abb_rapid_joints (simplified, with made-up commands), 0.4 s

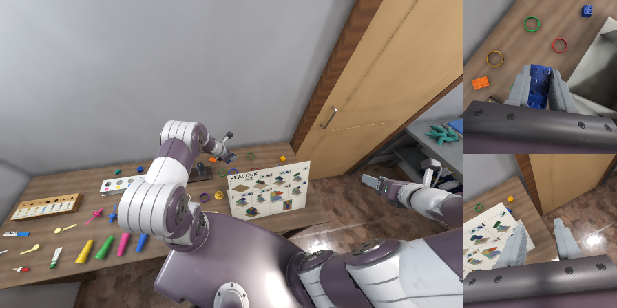R joints 46 8 0 134 78 37 58, 410 -358 419, 70 12 -70, 18 -98 0, 43. L joints 13 -3 81 72 79 24 61, 478 190 215, 47 -30 -83, -55 -83 -1, 30. Torso joints 814. Base. Camera 12 24 901, 56 20 -80, 34 -94 0
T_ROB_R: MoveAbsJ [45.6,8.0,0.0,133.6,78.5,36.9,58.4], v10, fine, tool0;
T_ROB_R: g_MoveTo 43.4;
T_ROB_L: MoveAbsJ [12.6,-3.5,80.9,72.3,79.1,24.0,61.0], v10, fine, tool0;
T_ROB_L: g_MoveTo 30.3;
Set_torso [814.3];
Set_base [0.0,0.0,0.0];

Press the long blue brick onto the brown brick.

T_ROB_R: MoveAbsJ [45.4,8.5,0.0,133.1,78.5,36.8,58.5], v300, fine, tool0;
T_ROB_L: MoveAbsJ [12.3,-2.9,80.5,72.0,79.0,23.8,61.4], v300, fine, tool0;
T_ROB_L: g_MoveTo 0.0;
Set_base [-89.0,68.5,-0.1];
